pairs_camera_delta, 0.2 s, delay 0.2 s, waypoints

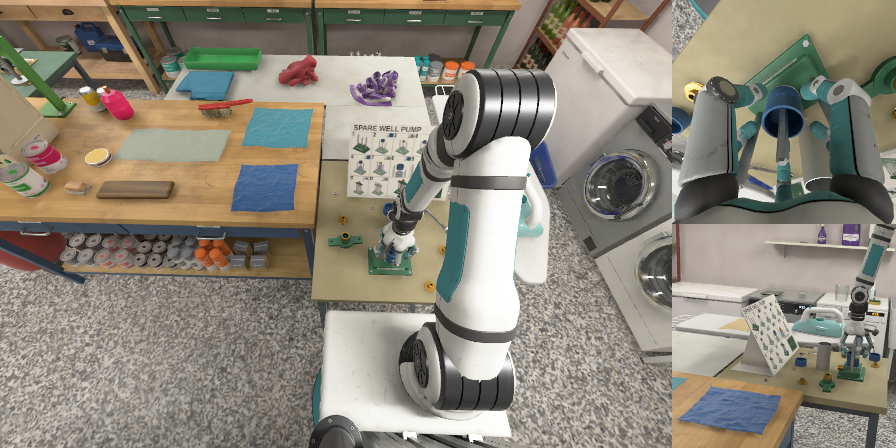R 198 92 943, 1 54 84, 2 -84 54, 72, tips 0 -44 147, 42 -14 147, 26 36 146, -26 36 147, -42 -14 147. Base. Camera 938, 0 -54 -84

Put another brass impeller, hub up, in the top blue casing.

position x=+0 y=-5 z=-8 grip=-11 thumb thumb_x=+0 thumb_y=+7 thumb_z=+0 index index_x=-7 index_y=+2 index_z=+0 middle middle_x=-3 middle_y=-5 middle_z=+1 ring ring_x=+4 ring_y=-5 ring_z=+0 little little_x=+6 little_y=+2 little_z=+0 | base forward=+0 left=+0 turn_left=+0.0
